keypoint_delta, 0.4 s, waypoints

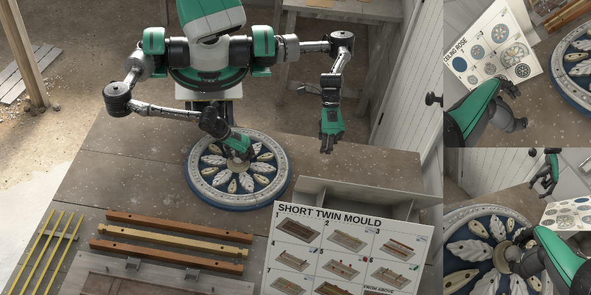R 74 1242 1107, -1 100 0, 100 1 1, 30, tips 14 24 124, 24 69 125, 6 68 125, -10 40 60, -21 39 54. L 366 1197 1130, -1 100 1, -5 -1 100, 49, tips 15 -14 125, 24 -79 125, 6 -79 125, -10 -40 66, -21 -40 59. Base. Camera 1309, 1 73 68, 100 -1 0

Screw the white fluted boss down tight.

R497502501526500527478500477t503519495i499491498m500488496r500501497l500501498 L500499499502501506501501497t500500500i500500500m500500500r500500500l500500500 B500500500
